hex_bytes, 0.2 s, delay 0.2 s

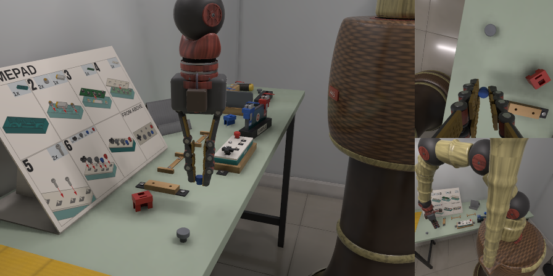R -14 302 633, 0 100 -1, -100 0 8, 14. Base. Camera 382, 0 35 94, 100 0 0

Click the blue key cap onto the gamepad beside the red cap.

57D7117D07FF80274FFF1800800800
